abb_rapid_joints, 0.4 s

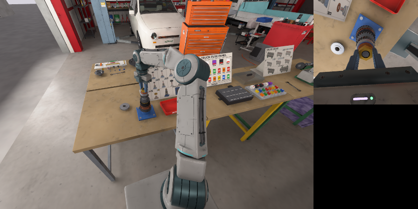R joints 30 43 50 77 -32 75 -100, 646 -7 238, 0 0 -100, -86 -51 0, 31. Torso joints 547. Camera 2 124 722, 68 -24 -69, -33 -95 0
MoveAbsJ [29.6,42.8,50.0,76.5,-32.3,75.2,-100.0], vmax, fine, tool0;
g_MoveTo 31.3;
Set_torso [546.7];

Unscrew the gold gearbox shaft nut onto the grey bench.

MoveAbsJ [30.4,43.5,52.1,75.9,-33.7,76.4,-110.2], vmax, fine, tool0;
g_MoveTo 21.3;
